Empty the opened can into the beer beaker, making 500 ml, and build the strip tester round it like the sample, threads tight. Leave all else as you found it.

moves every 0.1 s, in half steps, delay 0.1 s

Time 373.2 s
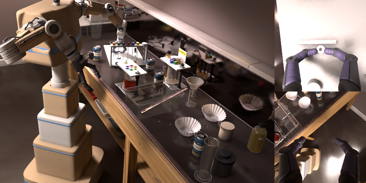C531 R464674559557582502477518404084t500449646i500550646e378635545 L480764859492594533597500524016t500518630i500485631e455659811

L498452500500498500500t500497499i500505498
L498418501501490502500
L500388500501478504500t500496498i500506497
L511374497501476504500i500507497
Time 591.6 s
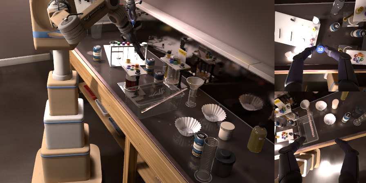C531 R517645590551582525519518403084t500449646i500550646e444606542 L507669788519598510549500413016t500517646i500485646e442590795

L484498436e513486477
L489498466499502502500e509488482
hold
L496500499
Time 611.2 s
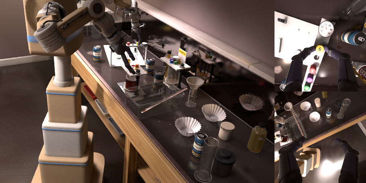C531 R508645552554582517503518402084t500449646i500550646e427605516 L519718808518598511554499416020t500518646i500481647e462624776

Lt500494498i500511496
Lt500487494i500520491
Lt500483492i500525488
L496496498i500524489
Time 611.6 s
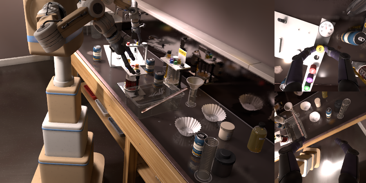C531 R508645552554582517503518402084t500449646i500550646e427605516 L519718808518598511554499416017t500517646i500483646e462624776

L496492498t500484493i500525489
L496478498t500484493
L496456500
L496434500
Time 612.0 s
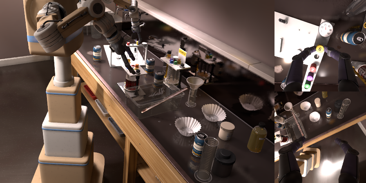C531 R508645552554582517503518402084t500449646i500550646e427605516 L519715808518598511554499416016t500516645i500484646e461622777

L494418499
L495406497
L496404498
L496404498
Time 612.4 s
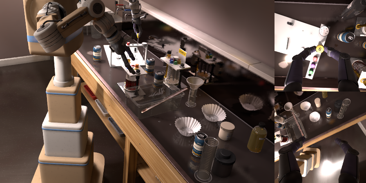C531 R508645552554582517503518402084t500449646i500550646e427605516 L519695808518598511554499416016t500516645i500484646e457608782

L496406500
L500412487499488502500
L506424464499466502500
L515442431502460501500
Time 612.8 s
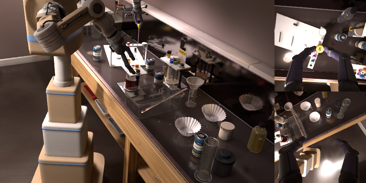C531 R508645552554582517503518402084t500449646i500550646e427605516 L519680807517598511559499419016t500516645i500484646e456601782

L522464396502468501500
L525480375499482502500e534478459
L521488368499492502500e535474453
L515492372e533474452
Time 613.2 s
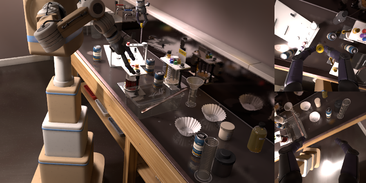C531 R508645552554582517503518402084t500449646i500550646e427605516 L525672782514598515574500432016t500516645i500484646e462594774

L507494370e532476449
L501494373497504501500e531478446
L496494368497506501500e532482442
L491494370498508499500e529480438
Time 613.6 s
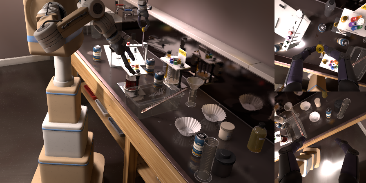C531 R508645552554582517503518402084t500449646i500550646e427605516 L526672758514598515573500431016t500516645i500484646e467590766

L487496370498510499500e529484434
L481498376499510502500e525486434
L476498373497512501500e524486427
L470500375498512499500e520484422
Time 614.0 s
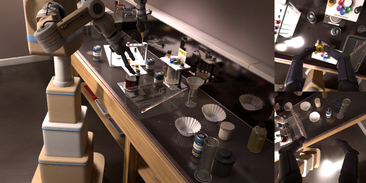C531 R508645551554582517503518402084t500449646i500550646e427605516 L523671726516598514567500426016t500516645i500484646e473585749

L464504378500510500500
L466516395499502502500
L472536421497490501500
L484542457498486499500
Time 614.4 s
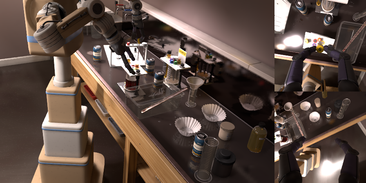C531 R508645551554582517503519402084t500449646i500550646e427605516 L517674705516598514565500424016t500516645i500484646e476584737

L492536485
L497522501
L496512503
L496506503
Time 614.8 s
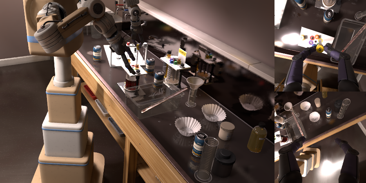C531 R508645552554582517503518402084t500449646i500550646e427605516 L516682701515598514569500427016t500516645i500484646e479590732

hold
hold
hold
hold
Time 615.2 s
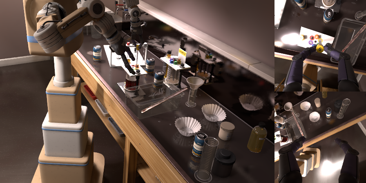C531 R508645551554582517503519402084t500449646i500550646e427605516 L516682701515598514569500427016t500516645i500484646e479590732

hold
hold
L496498507
hold
